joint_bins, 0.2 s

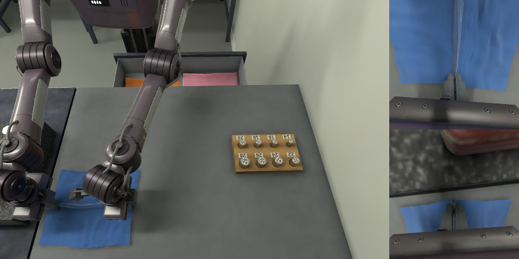R joints 59 -9 -6 33 16 -92 83, 692 -126 914, -1 0 -100, -100 -5 1, 4. L joints 56 -9 -6 38 -12 -94 -65, 681 91 914, 0 0 -100, -100 -5 0, 2. Torso joints 767. Base. Camera 819 290 1626, -49 -2 -87, -5 100 1

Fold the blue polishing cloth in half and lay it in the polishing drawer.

128 128 128 128 128 128 128 1 128 128 128 128 128 128 128 1 128 128 128 128
